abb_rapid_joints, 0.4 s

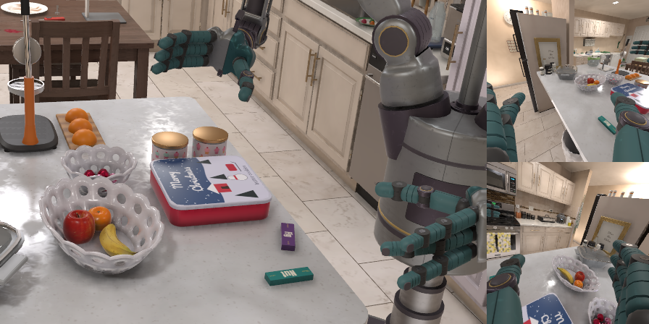R joints 96 19 5 134 83 86 -96, 365 -608 368, 99 7 -7, 9 -97 24, 202, tips 0 -119 232, 37 116 235, 0 116 235, -37 116 235. L joints 11 46 -3 107 84 66 -67, 733 -27 318, 29 -95 -12, -96 -29 -1, 202, tips 0 119 232, 37 -164 207, 0 -117 235, -37 -164 207. Torso joints 257. Camera 2016 159 994, -84 -32 -43, -40 91 10
T_ROB_R: MoveAbsJ [96.2,18.6,4.9,133.8,83.4,85.9,-96.1], vmax, fine, tool0;
T_ROB_R: g_MoveTo 201.7;
T_ROB_R: Set_thumb [0.0,-119.0,232.1];
T_ROB_R: Set_index [36.8,116.3,234.7];
T_ROB_R: Set_middle [0.0,116.3,234.7];
T_ROB_R: Set_ring [-36.8,116.3,234.7];
T_ROB_L: MoveAbsJ [11.0,46.2,-2.8,106.7,83.5,66.2,-67.2], vmax, fine, tool0;
T_ROB_L: g_MoveTo 201.7;
T_ROB_L: Set_thumb [0.0,119.2,232.0];
T_ROB_L: Set_index [36.8,-164.2,206.8];
T_ROB_L: Set_middle [0.0,-116.7,234.5];
T_ROB_L: Set_ring [-36.8,-164.2,206.8];
Set_torso [257.3];

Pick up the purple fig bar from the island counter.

T_ROB_R: MoveAbsJ [91.7,14.3,5.3,133.4,81.0,76.6,-90.8], vmax, fine, tool0;
T_ROB_R: g_MoveTo 178.0;
T_ROB_R: Set_thumb [0.0,-104.3,231.5];
T_ROB_R: Set_index [36.9,99.0,234.1];
T_ROB_R: Set_middle [0.0,99.0,234.1];
T_ROB_R: Set_ring [-36.9,99.0,234.1];
T_ROB_L: MoveAbsJ [7.1,46.8,-4.6,104.2,75.6,64.9,-62.4], vmax, fine, tool0;
T_ROB_L: g_MoveTo 176.9;
T_ROB_L: Set_thumb [0.0,103.4,232.4];
T_ROB_L: Set_index [36.9,-164.1,206.9];
T_ROB_L: Set_middle [0.0,-99.0,234.9];
T_ROB_L: Set_ring [-36.9,-164.1,206.9];
